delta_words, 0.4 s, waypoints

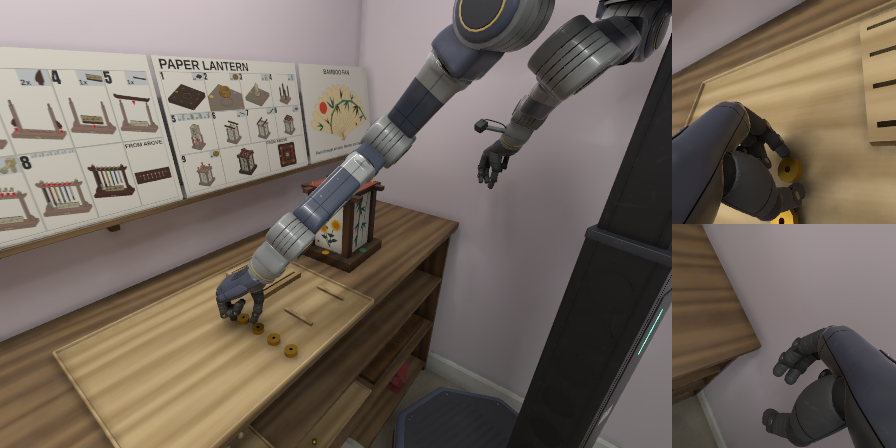R 457 280 947, 0 100 0, 3 0 100, 34, tips 15 23 125, 24 71 126, 6 71 125, -10 40 67, -21 39 60. L -184 476 561, 0 100 0, 99 0 -14, 16, tips 15 -25 125, 15 -69 126, 6 -43 74, -10 -40 66, -21 -39 60. Base. Camera 498, 1 41 91, 100 -3 0

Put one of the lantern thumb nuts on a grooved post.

R right 0 open 1t500500500i500500500m500500500r500501499l500500500 L right 0 close 8t500496500i500505500m500500500r500500499l500500499 B500500500
